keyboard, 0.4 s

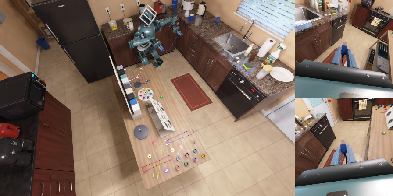R 119 1159 1532, 66 43 -62, -68 0 -73, 17. L 419 1156 1856, 66 42 -62, -68 -1 -73, 17. Base. Camera 1508, -7 84 53, 100 8 0

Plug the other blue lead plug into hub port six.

R> x17 L> x17 B 93 55 -13.8
